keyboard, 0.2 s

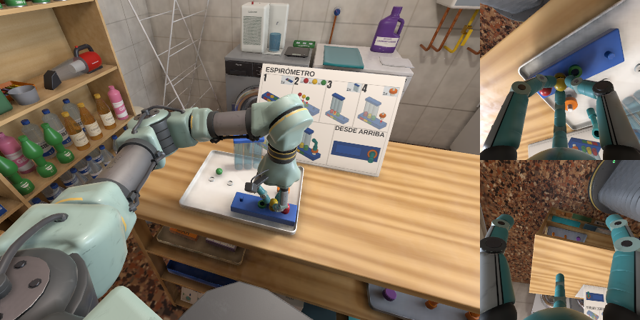R 584 265 -25, 0 100 0, -84 0 54, 142, tips 0 -82 147, 71 41 147, -71 41 147. L 86 457 372, 0 100 0, -96 0 29, 16, tips 0 17 146, 14 -7 146, -13 -7 146. Base. Head 33 41. Camera 513, 0 65 76, 100 0 0

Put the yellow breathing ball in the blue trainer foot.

L> f2 x14 thumb 0 8 3 index 8 -7 5 middle -8 -6 5
